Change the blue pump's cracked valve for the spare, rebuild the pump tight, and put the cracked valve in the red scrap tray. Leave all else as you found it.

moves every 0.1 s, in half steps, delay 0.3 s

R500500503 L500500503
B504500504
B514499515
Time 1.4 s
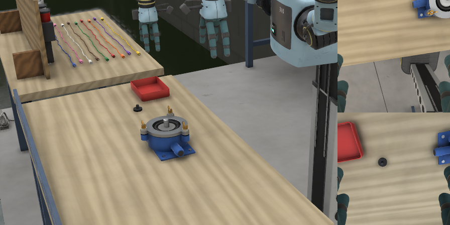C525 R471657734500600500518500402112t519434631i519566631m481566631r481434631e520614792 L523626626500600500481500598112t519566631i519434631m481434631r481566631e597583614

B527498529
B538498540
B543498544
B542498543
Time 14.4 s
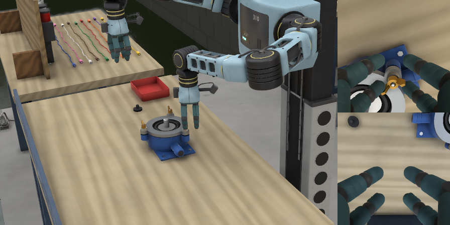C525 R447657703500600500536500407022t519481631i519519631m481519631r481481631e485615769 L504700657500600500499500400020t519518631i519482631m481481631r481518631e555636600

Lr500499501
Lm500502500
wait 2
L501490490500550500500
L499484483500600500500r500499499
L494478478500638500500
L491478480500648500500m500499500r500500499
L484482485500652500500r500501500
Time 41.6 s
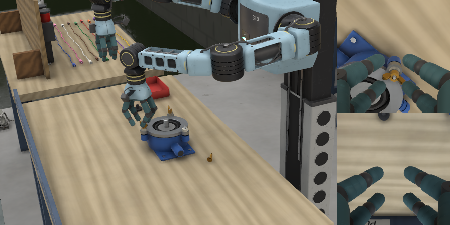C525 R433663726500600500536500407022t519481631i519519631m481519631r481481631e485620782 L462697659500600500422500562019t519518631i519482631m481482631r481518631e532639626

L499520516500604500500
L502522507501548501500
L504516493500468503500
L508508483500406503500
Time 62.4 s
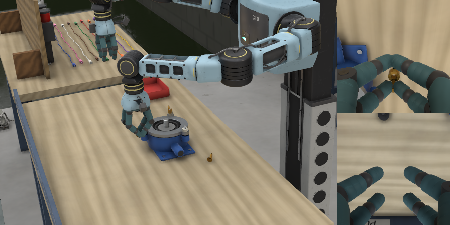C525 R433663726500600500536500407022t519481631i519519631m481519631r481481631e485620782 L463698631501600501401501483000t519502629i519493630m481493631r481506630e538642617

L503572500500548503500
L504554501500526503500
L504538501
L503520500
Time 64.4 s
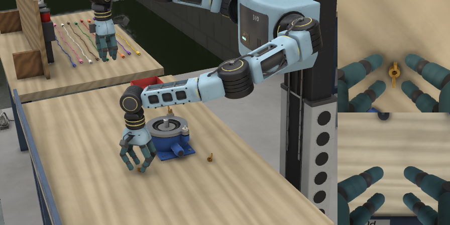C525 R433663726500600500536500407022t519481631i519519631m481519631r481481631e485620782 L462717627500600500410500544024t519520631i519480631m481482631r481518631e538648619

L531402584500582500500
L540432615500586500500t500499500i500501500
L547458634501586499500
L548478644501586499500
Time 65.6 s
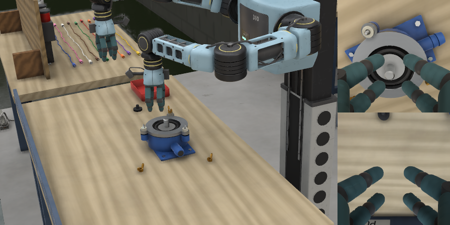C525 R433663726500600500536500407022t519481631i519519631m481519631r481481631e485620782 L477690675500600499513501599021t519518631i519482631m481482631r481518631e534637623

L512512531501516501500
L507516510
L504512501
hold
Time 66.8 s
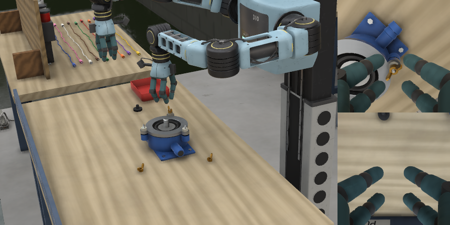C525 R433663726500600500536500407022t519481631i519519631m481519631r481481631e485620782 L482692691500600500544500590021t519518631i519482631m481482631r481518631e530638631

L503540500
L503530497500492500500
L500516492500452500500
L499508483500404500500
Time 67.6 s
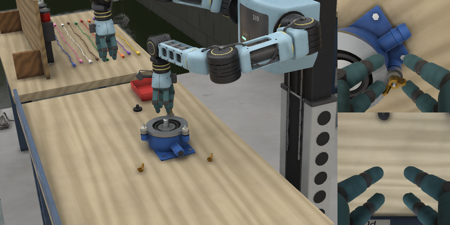C525 R433663726500600500536500407022t519481631i519519631m481519631r481481631e485620782 L482701689500600500512500599021t519518631i519482631m481482631r481518631e531642631

L518498481500348500500
L522500485500348500500m500501500r500499499
L525500491500346500500
L527498495499346499500
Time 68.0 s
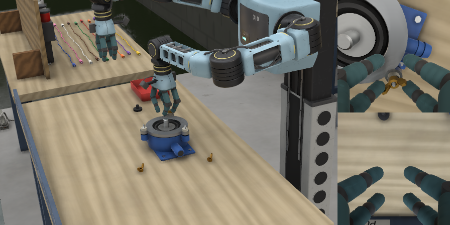C525 R433663726500600500536500407022t519481631i519519631m481519631r481481631e485620782 L484701685500600500423500564021t519518631i519482631m481481631r481518631e533644626

L527498501499346499500r500499500
L526498505500346500500
L523498511500346500500
L519498515500346500500
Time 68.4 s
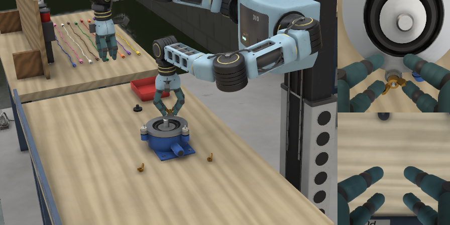C525 R433663726500600500536500407022t519481631i519519631m481519631r481481631e485620782 L488701684500600500402500480021t519518631i519482631m481481631r481518631e535646624

L515500519501346499500m500502500
L512498519501362499500
L506490508500446500500
L500484492500542500500m500502499
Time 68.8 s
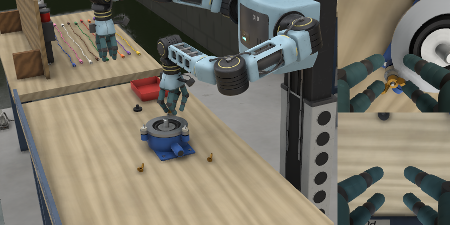C525 R433663726500600500536500407022t519481631i519519631m481519631r481481631e485620782 L491701687500600500455500411021t519518631i519482631m481481631r481518631e535649624

L495478482500614500500m500502499
L491478478500644500500
L487482482500652500500m500499500
L483490486500654500500m500499500r500501500
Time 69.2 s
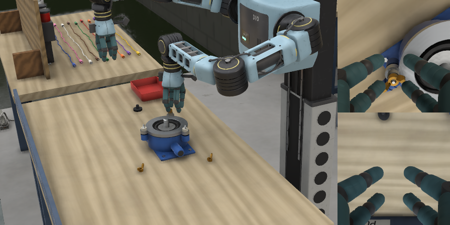C525 R433663726500600500536500407022t519481631i519519631m481519631r481481631e485620781 L491699687500600500456500410021t519518631i519482631m481483631r481518631e535648624

L480494492500654500500
L479498496500654500500
L479498502501654501500
L480498506501652501500
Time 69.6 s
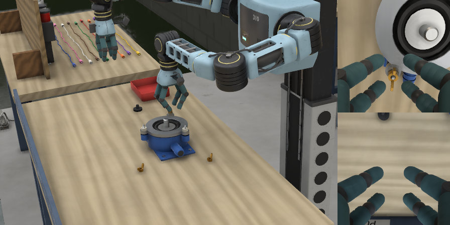C525 R433663726500600500536500407022t519481631i519519631m481519631r481481631e485620782 L488696684500600500403500477021t519518631i519482631m481482631r481518631e534645624

L483498512501654501500
L485498516501654501500
L489498520501654501500
L494500521501654501500
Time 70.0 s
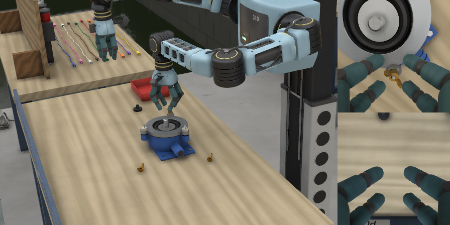C525 R433663726500600500536500407022t519481631i519519631m481519631r481481631e485620782 L484696685501600500415500553021t519518631i519482631m481482631r481518631e533643625

L501508523500652503500
L505516521500644503500
L506522514501604501500
L504522504500548500500
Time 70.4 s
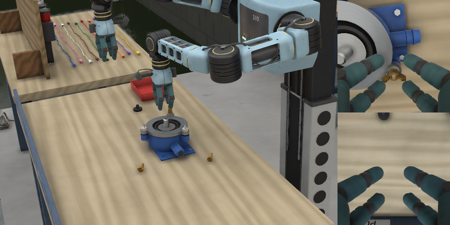C525 R433663726500600500536500407022t519481631i519519631m481519631r481481631e485620782 L482697689501600500499500600021t519518631i519482631m481482631r481519631e531641630

L501514493500470500500
L499506483500406500500
L501502479500366500500
L506500476500350500500r500499500
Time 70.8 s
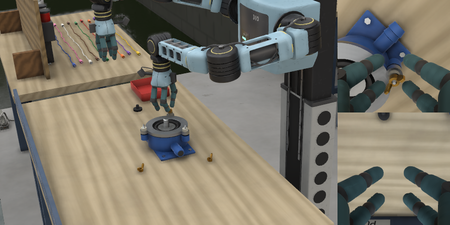C525 R433663726500600500536500407022t519481631i519519631m481519631r481481631e485620782 L482700691500600500541500591021t519518631i519482631m481482631r481519631e530642631

L509500476500348500500
L513498477500346500500
L518498481500346500500
L522500485500346500500
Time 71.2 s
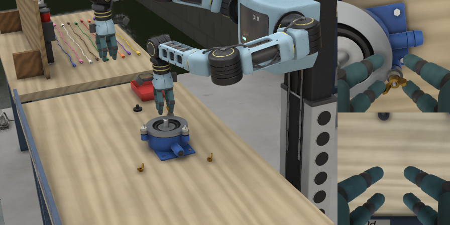C525 R433663726500600500536500407022t519481631i519519631m481519631r481481631e485620782 L483701687500600500458500591021t519518631i519482631m481482631r481518631e532643628

L525500491499346499500e512518484
L527498495499346499500e511520488
L527498501499346499500
L526500505499346499500
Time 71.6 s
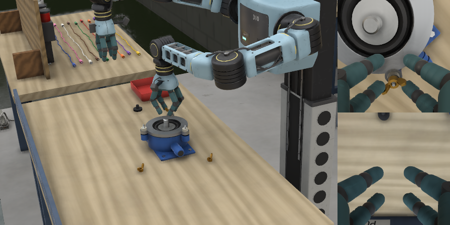C525 R433663726500600500536500407022t519481631i519519631m481519631r481481631e485620782 L485700685500600501406500535021t519518631i519482631m481482631r481518631e534645625

L523500511500346500500m500501500
L519500515500346500500
L515498519500346500500
L511498521501354499500m500502500
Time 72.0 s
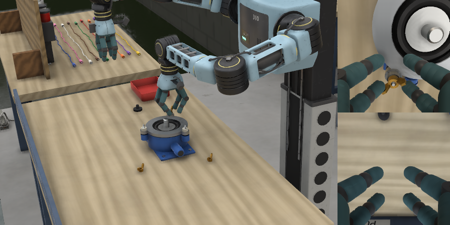C525 R433663726500600500536500407022t519481631i519519631m481519631r481481631e485619782 L489700685500600500414500448021t519518631i519482631m481481631r481518631e535648623

L508498515501396499500
L504500507500444500500
hold
Lm500502500
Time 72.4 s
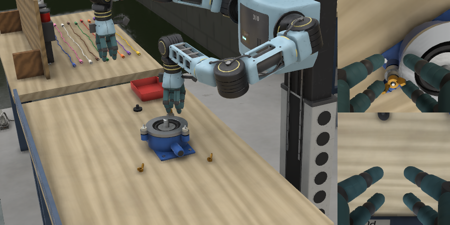C525 R433663726500600500536500407022t519481631i519519631m481519631r481481631e485619782 L491700688500600500484500401021t519518631i519482631m481481631r481518631e535651625

hold
hold
L501490490500550500500
L498482482500600500500m500502499
L494478478500638500500
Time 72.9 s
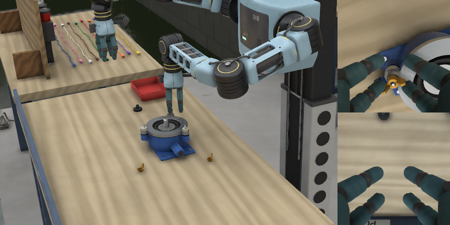C525 R433663726500600500536500407022t519481631i519519631m481519631r481481631e485619782 L491700689500600500500500400021t519518631i519482631m481482632r481518631e535652626

L489478479500650500500m500500499
L485484483500652500500m500499500
L483488486500654500500
L480494492500654500500
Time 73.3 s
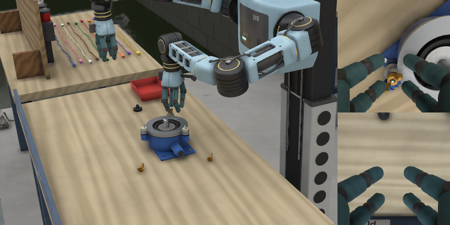C525 R433663726500600500536500407022t519481631i519519631m481519631r481481631e485619782 L490698686500600500447500415021t519518631i519482631m481483631r481518631e535648624

L479496496500654500500
L479498502501654501500
L480498506501654501500
L483498512501654501500
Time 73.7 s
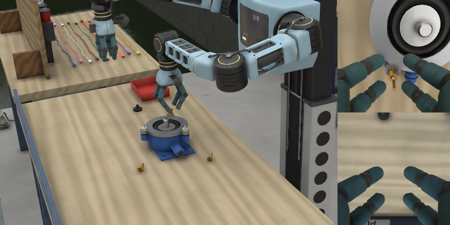C525 R433663726500600500536500407022t519481631i519519631m481519631r481481631e485619782 L487696684500600500401500488021t519518631i519482631m481483631r481518631e534645624

L485500516501654501500
L491498519500652503500
L495500523500654503500
L501506523500654503500
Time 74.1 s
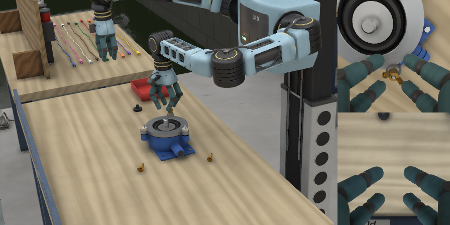C525 R433663726500600500536500407022t519481631i519519631m481519631r481481631e485619782 L484696685501600500422500562021t519518631i519482631m481483631r481518631e533643626

L505516521500646500500
L506522514500604500500
L504522504500546500500
L501514493500470500500
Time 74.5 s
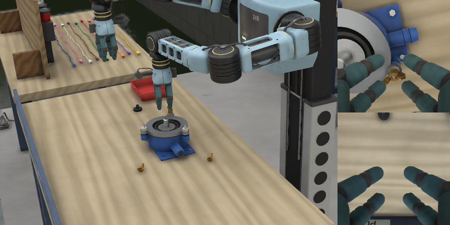C525 R433663726500600500536500407022t519481631i519519631m481519631r481481631e485619782 L482696689500600500500500600021t519518631i519482631m481483631r481518631e531641630

L501508484501406501500
L501502479501366501500
L505500477500350500500
L509498476500348500500
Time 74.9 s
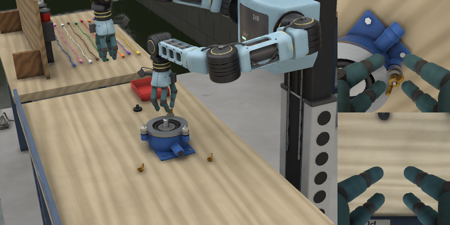C525 R433663726500600500536500407022t519481631i519519631m481519631r481481631e485619782 L482700690500600499531500595021t519518631i519482631m481483631r481518631e531643630

L513498477500346500500e512518481
L519498480500346500500
L522498485500346500500
L524498489499346499500
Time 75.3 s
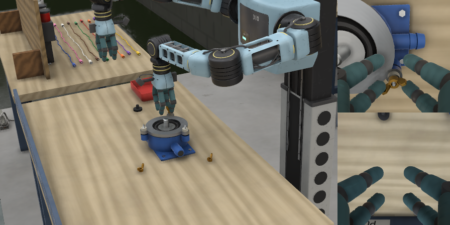C525 R433663726500600500536500407022t519481631i519519631m481519631r481481631e485619782 L483700686500600500448500586021t519518631i519482631m481482631r481518631e533644627

L527498495499346499500
L527498501500346500500
L526500505500346500500
L523498511501346499500
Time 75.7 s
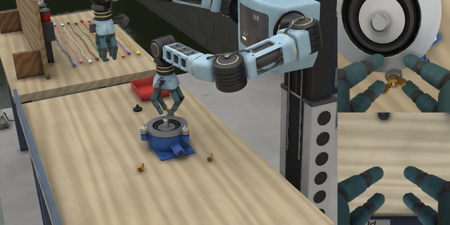C525 R433663726500600500536500407022t519481631i519519631m481519631r481481631e485619782 L486700684500600500403500524021t519518631i519482631m481482631r481518631e534647625

L519498515501346499500
L516500521501346499500
L512498519500364500500
L506492508500446500500
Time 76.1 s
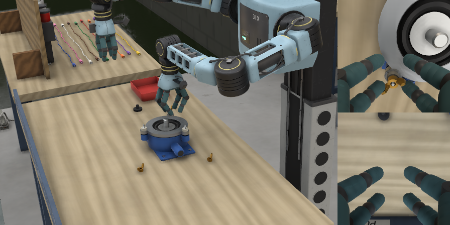C525 R433663726500600500536500407022t519481631i519519631m481519631r481481631e485619782 L490700685500600500428500430021t519518631i519482631m481481631r481518631e536651624

L500482492500542500500
L495478482500614500500
L489478479500644500500
L487484482500652500500
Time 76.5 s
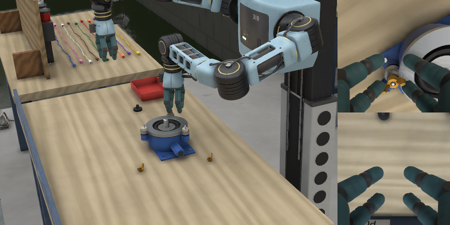C525 R433663726500600500536500407022t519481631i519519631m481519631r481481631e485619782 L491700688500600500484500401021t519518631i519482631m481481631r481518631e535653626

L483488486500654500500
L480494492500654500500
L479496496500654500500
L479498502501654501500
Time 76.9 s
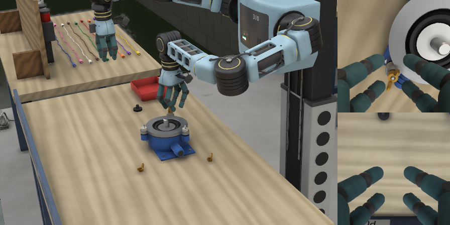C525 R433663726500600500536500407022t519481631i519519631m481519631r481481631e485619782 L490697685500600500422500437021t519518631i519482631m481482631r481518631e535648624

L479498505501654501500
L483498512501654501500
L486498515500652503500
L491500519500652503500
